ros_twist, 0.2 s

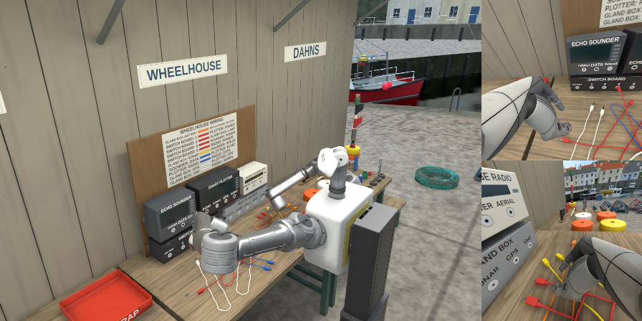R 634 -351 62, 64 -3 -77, -5 -100 0, 16, tips 15 28 134, 16 73 135, 7 47 80, -11 44 71. L 490 345 254, 18 -38 -91, -91 -42 0, 16, tips 15 -28 134, 16 -74 135, 7 -47 80, -11 -44 71. Base. Camera -456 1143 1168, 62 -69 -38, -75 -66 -3

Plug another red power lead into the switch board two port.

right_twist: {linear: {x: 0.046, y: -0.006, z: -0.023}, angular: {x: 0.00, y: 0.00, z: 0.02}}
right_gripper: {position: 0.016}
right_thumb: {thumb_x: 0.000, thumb_y: 0.000, thumb_z: 0.000}
right_index: {index_x: 0.000, index_y: 0.000, index_z: 0.000}
right_middle: {middle_x: 0.000, middle_y: 0.000, middle_z: 0.000}
right_ring: {ring_x: 0.000, ring_y: 0.000, ring_z: 0.000}
left_twist: {linear: {x: -0.002, y: 0.001, z: 0.000}, angular: {x: 0.00, y: 0.00, z: 0.00}}
left_gripper: {position: 0.017}
left_thumb: {thumb_x: 0.000, thumb_y: 0.000, thumb_z: 0.000}
left_index: {index_x: 0.000, index_y: 0.000, index_z: 0.000}
left_middle: {middle_x: 0.000, middle_y: 0.000, middle_z: 0.000}
left_ring: {ring_x: 0.000, ring_y: 0.000, ring_z: 0.000}
cmd_vel: {linear: {x: 0.000, y: 0.000}, angular: {z: 0.00}}
